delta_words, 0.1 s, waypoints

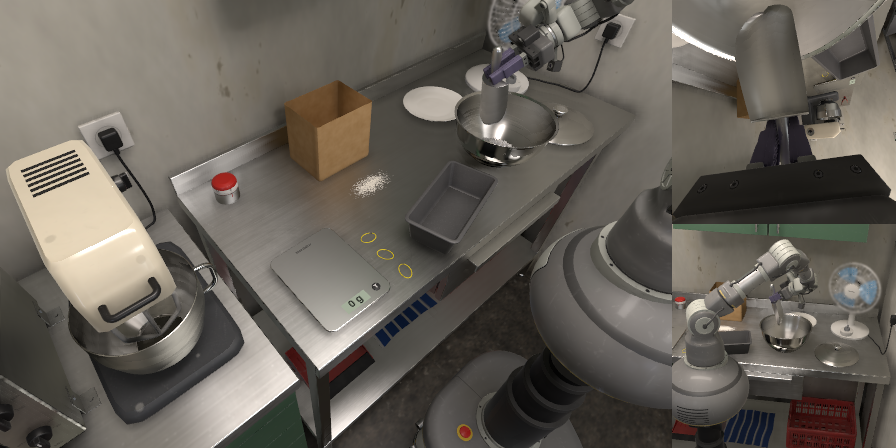R 362 483 888, -79 57 -22, 31 6 -95, 17. Camera 734, 0 75 66, 100 0 0

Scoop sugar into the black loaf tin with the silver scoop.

R right 2 down 30 away 1 tipaway 0 close 17
